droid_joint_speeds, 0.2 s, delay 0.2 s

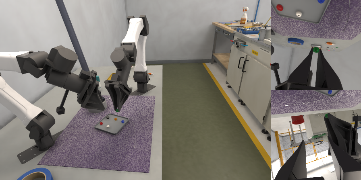R joints 31 -43 135 37 65 -13, 235 -122 168, 39 73 -57, -85 52 8, 52. L joints 62 -9 128 12 85 -8, 226 -39 103, 26 -71 -66, 95 32 4, 13. Camera 718 -417 487, -64 63 -44, 73 68 -7

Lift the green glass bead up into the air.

[0.43, 1.22, -0.91, 0.61, 0.42, -1.20, 0.59, -0.11, -0.90, 0.16, 0.07, 0.30, 0.10, 0.87]
